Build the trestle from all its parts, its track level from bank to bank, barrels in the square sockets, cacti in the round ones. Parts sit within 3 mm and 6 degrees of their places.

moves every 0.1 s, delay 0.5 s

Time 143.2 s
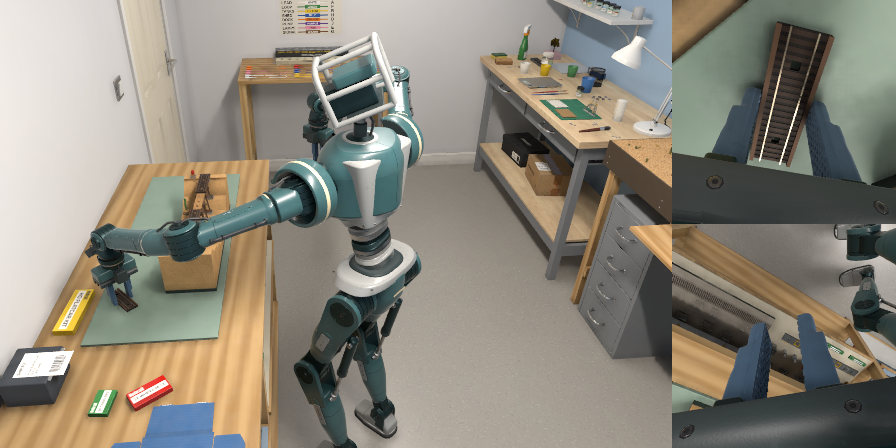C533 R488709688500600500576500435022e557644717 L348755551501600497568501573035e411679519

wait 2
L500497500
L500492501
L502481503500501500500
L504471507500502500500
L510462519500505500500
L516456532500508499500
L521454543500510499500
L525454552500513499500
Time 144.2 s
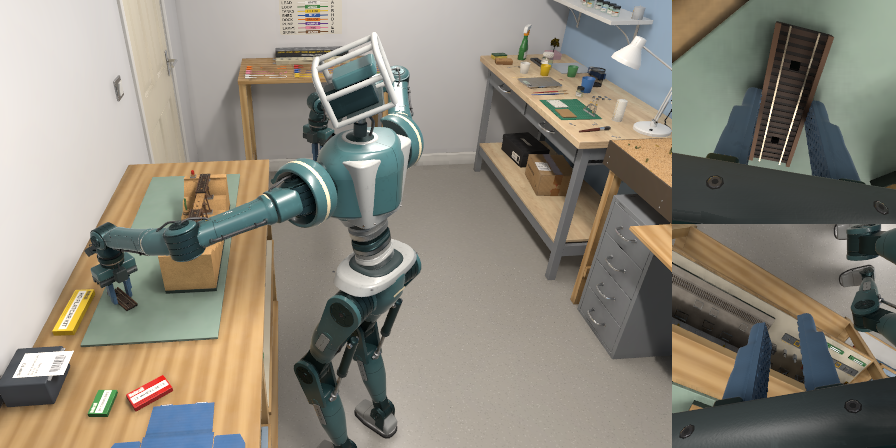C533 R488709688500600500576500435022e557644717 L348754552501600497568501573035e411679518

L526460554500514499500
L526466555501514500500
L526477555501513500500e488495526
L526488555500513499500e488494530
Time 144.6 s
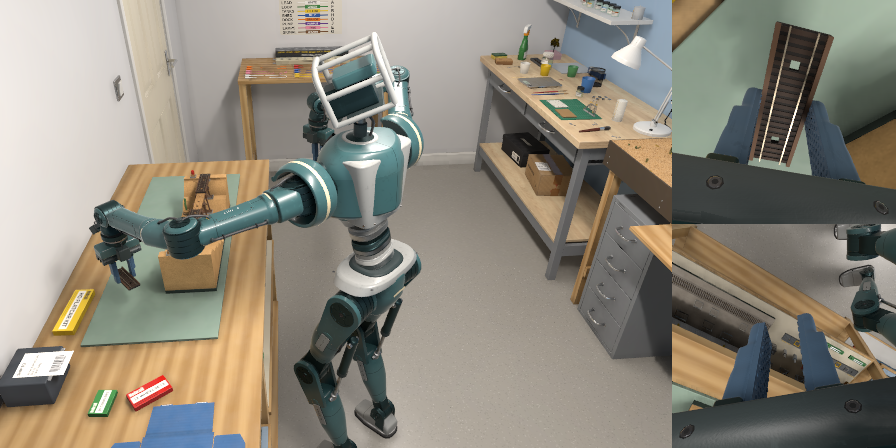C533 R488709688500600500576500435022e557644717 L352738560501600497573501568035e412675517

L526496554500514499500e488498535
L526499555500514500500
L526501554500513500500
L526500554501513500500
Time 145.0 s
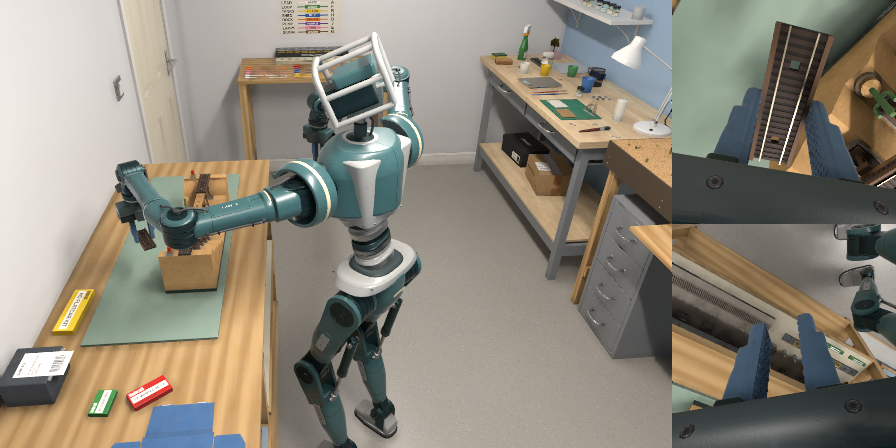C533 R488709688500600500576500435022e557644717 L363720583500600498586501552035e408672524

L524501551501513499500
L523500548501512499500
L518500536500509500500
L512501524500506501500
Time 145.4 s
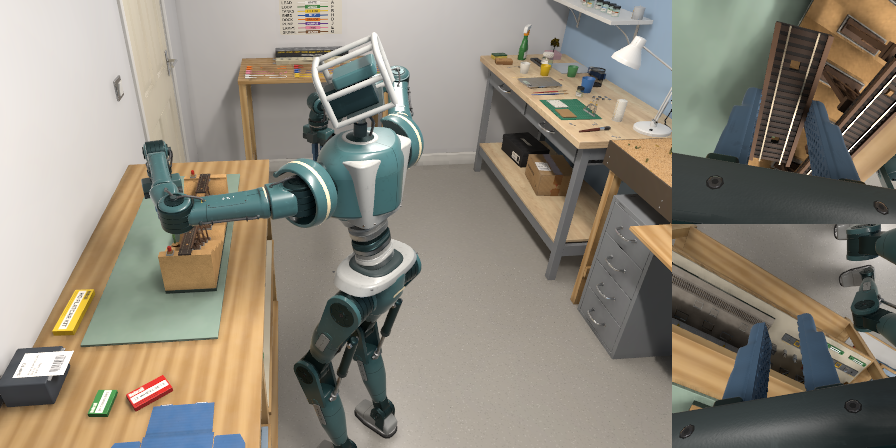C533 R488709688500600500576500435022e557645717 L375717607500600497594501533035e403671539

L506503512501503500500
L501504504
hold
L500501500
